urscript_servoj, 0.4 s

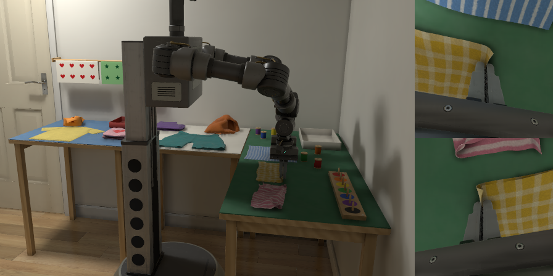R joints 84 6 -121 83 -58 -3 81, 509 -88 784, 0 0 -100, -100 5 0, 2. L joints 83 7 -120 81 -59 -2 72, 518 97 783, 0 0 -100, 100 -5 0, 2. Torso joints 765. Base. Camera 398 -1638 1332, -13 96 -25, 99 13 1
servoj([1.4619, 0.1113, -2.1067, 1.4505, -1.0160, -0.0484, 1.4103]) # right
rq_move(251) # right
servoj([1.4547, 0.1274, -2.0958, 1.4209, -1.0246, -0.0397, 1.2602]) # left
rq_move(251) # left
set_torso([0.765])
set_base([0.000, 0.000, 0.0000])

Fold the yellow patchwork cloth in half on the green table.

servoj([1.4610, 0.0988, -2.1082, 1.3677, -1.0101, 0.0022, 1.3522]) # right
rq_move(159) # right
servoj([1.4552, 0.1109, -2.0970, 1.3346, -1.0194, 0.0130, 1.2021]) # left
rq_move(153) # left
